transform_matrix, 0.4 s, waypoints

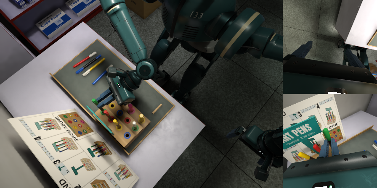R 565 16 202, 83 -30 -47, -34 -94 1, 10. L 337 473 188, 0 0 -100, 0 -100 0, 110. Base. Camera 598 268 824, -24 -25 -94, -70 72 -2
right matrix: 0.447 -0.342 0.827 0.565 -0.157 -0.940 -0.304 0.016 0.881 0.006 -0.474 0.202; gripper: 0.010
left matrix: 1.000 0.002 0.001 0.337 0.002 -1.000 0.001 0.473 0.001 -0.001 -1.000 0.188; gripper: 0.110
base: 0.000 0.000 0.000

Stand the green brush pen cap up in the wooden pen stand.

right matrix: 0.447 -0.342 0.827 0.565 -0.157 -0.940 -0.303 0.016 0.881 0.006 -0.474 0.192; gripper: 0.000
